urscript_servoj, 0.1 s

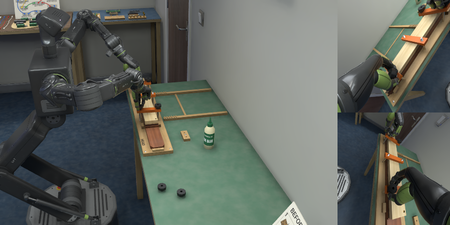R joints 125 61 -121 121 112 -46 -12, 404 -161 105, 0 0 -100, 45 89 0, 24, tips 14 26 124, 24 65 125, 6 66 125, -10 41 57, -21 41 51. L joints 134 55 -127 132 77 -50 55, 406 159 105, 0 1 -100, -90 44 1, 12, tips 16 -34 124, 23 -61 125, 6 -61 125, -10 -42 59, -22 -41 53. Torso joints 337. Base. Camera 234 -1685 916, 17 86 -48, 98 -20 0
servoj([2.1871, 1.0585, -2.1096, 2.1077, 1.9553, -0.8012, -0.2092]) # right
rq_move(191) # right
set_thumb([0.014, 0.026, 0.124]) # right
set_index([0.024, 0.065, 0.125]) # right
set_middle([0.006, 0.066, 0.125]) # right
set_ring([-0.010, 0.041, 0.057]) # right
set_little([-0.021, 0.041, 0.051]) # right
servoj([2.3302, 0.9675, -2.2171, 2.3100, 1.3503, -0.8784, 0.9590]) # left
rq_move(223) # left
set_thumb([0.016, -0.034, 0.124]) # left
set_index([0.023, -0.061, 0.125]) # left
set_middle([0.006, -0.061, 0.125]) # left
set_ring([-0.010, -0.042, 0.059]) # left
set_little([-0.022, -0.041, 0.053]) # left
set_torso([0.337])
set_base([0.000, 0.000, 0.0000])

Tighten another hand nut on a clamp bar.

servoj([2.3145, 1.0417, -2.2324, 2.2304, 1.6304, -0.7427, 0.3664]) # right
rq_move(231) # right
set_thumb([0.018, 0.039, 0.121]) # right
set_index([0.022, 0.058, 0.123]) # right
set_middle([0.006, 0.058, 0.122]) # right
set_ring([-0.010, 0.043, 0.056]) # right
set_little([-0.022, 0.042, 0.051]) # right
servoj([2.2491, 1.0488, -2.1548, 2.2238, 1.6007, -0.7858, 0.3980]) # left
rq_move(214) # left
set_thumb([0.015, -0.032, 0.124]) # left
set_index([0.024, -0.062, 0.126]) # left
set_middle([0.006, -0.063, 0.125]) # left
set_ring([-0.010, -0.041, 0.063]) # left
set_little([-0.021, -0.040, 0.056]) # left
set_base([0.000, 0.000, -0.0003])
